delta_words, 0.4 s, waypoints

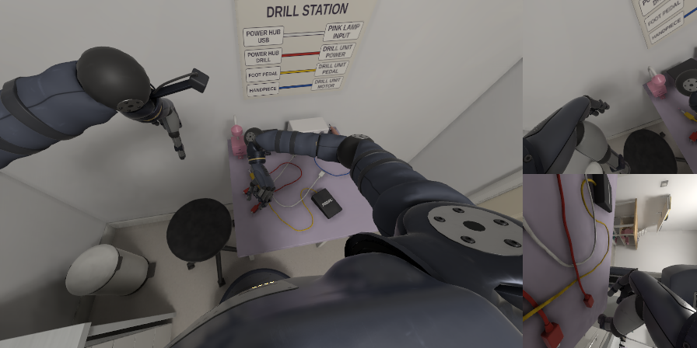R -21 560 277, -44 70 -56, 78 0 -62, 23, tips 15 21 124, 15 73 126, 6 44 74, -10 40 66, -21 39 59. L -210 309 332, 0 100 0, 36 0 -93, 96, tips 15 12 123, 21 -106 124, 4 -106 125, -13 -107 122, -28 -104 102. Camera 614, 0 81 58, 100 0 0

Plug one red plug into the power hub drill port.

R down 38 tipaway 0 close 12t500508501i500488500m500500500r500500500l500500500 L right 0
